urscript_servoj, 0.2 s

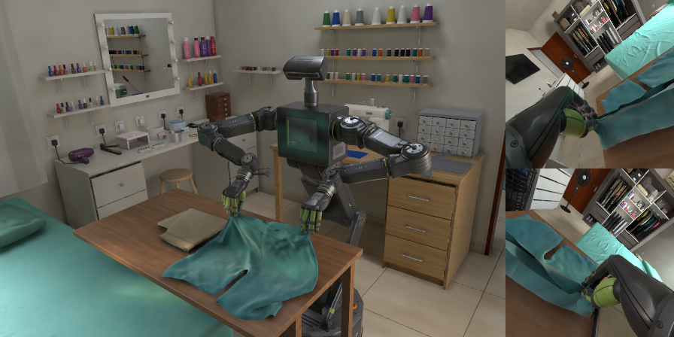R joints 85 30 -106 116 -153 74 -84, 493 -42 941, 20 3 -98, 97 12 21, 1, tips 17 36 124, 23 51 126, 4 54 124, -12 44 120, -27 49 110. L joints 73 74 -99 134 6 -64 91, 462 275 962, 39 3 -92, -92 -7 -39, 0, tips 16 -37 125, 22 -50 125, 8 -50 127, -13 -47 121, -28 -49 109. Torso joints 458. Base. Camera 1486 990 1644, -69 -64 -34, -67 74 -5
servoj([1.4864, 0.5158, -1.8421, 2.0240, -2.6656, 1.2952, -1.4730]) # right
rq_move(252) # right
set_thumb([0.017, 0.036, 0.124]) # right
set_index([0.023, 0.051, 0.126]) # right
set_middle([0.004, 0.054, 0.124]) # right
set_ring([-0.012, 0.044, 0.120]) # right
set_little([-0.027, 0.049, 0.110]) # right
servoj([1.2746, 1.2838, -1.7202, 2.3316, 0.0994, -1.1109, 1.5962]) # left
rq_move(255) # left
set_thumb([0.016, -0.037, 0.125]) # left
set_index([0.022, -0.050, 0.125]) # left
set_middle([0.008, -0.050, 0.127]) # left
set_ring([-0.013, -0.047, 0.121]) # left
set_little([-0.028, -0.049, 0.109]) # left
set_torso([0.458])
set_base([0.000, 0.000, 0.0000])

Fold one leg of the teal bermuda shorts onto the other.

servoj([1.4519, 0.5169, -1.8631, 2.0556, -2.6884, 1.3184, -1.4454]) # right
rq_move(255) # right
set_thumb([0.019, 0.064, 0.111]) # right
set_index([0.019, 0.032, 0.117]) # right
set_middle([0.004, 0.049, 0.121]) # right
set_ring([-0.012, 0.043, 0.120]) # right
set_little([-0.027, 0.050, 0.110]) # right
servoj([1.2853, 1.2949, -1.8050, 2.3613, 0.0632, -1.1225, 1.6406]) # left
set_thumb([0.019, -0.069, 0.110]) # left
set_index([0.019, -0.033, 0.118]) # left
set_middle([0.005, -0.039, 0.121]) # left
set_torso([0.457])
